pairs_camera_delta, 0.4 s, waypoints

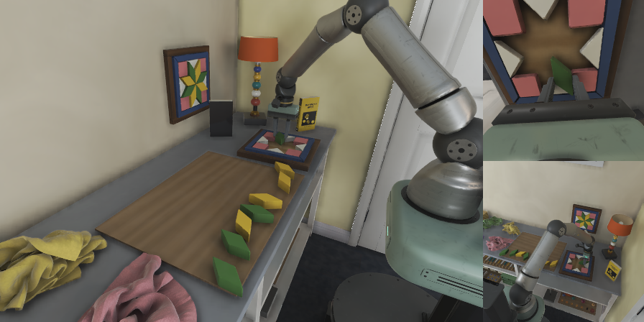R 158 -109 1092, -3 89 46, -92 -21 34, 35. Base. Camera 446, 3 -89 -46

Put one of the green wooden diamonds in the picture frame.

position x=+0 y=+3 z=+1 rotation rx=-0.1 ry=+0.1 rz=-0.2 grip=-6 | base forward=+0 left=+0 turn_left=+0.0
